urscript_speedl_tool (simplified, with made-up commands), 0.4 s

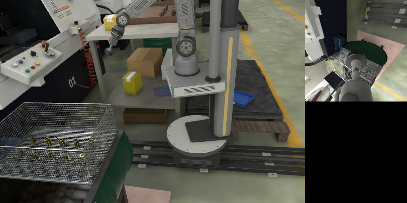R -294 438 1338, -54 84 -5, 82 54 18, 0. Base. Camera 1246, -5 51 86, 100 9 0

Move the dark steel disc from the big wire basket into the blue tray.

speedl(in_tool([0.000, 0.000, 0.000, 0.00, 0.00, 0.00]), a=5)
rq_move(255)
set_base([-0.058, 0.017, -0.155])
